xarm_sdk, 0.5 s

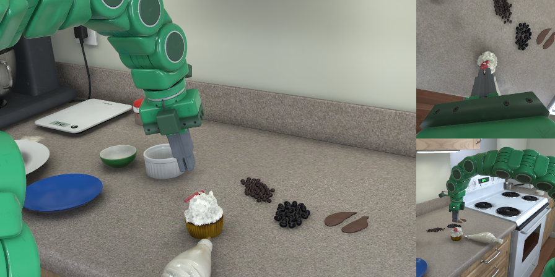R 652 189 1054, 18 -6 -98, 47 -87 14, 2. Camera -178 -523 1517, 73 58 -36, 60 -80 -8
arm.set_servo_cartesian([651.7, 188.7, 1054.1, 171.6, -7.3, 29.8])
arm.set_gripper_position(21)

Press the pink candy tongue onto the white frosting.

arm.set_servo_cartesian([656.9, 191.1, 1015.8, 166.7, 7.8, 28.6])
arm.set_gripper_position(2)
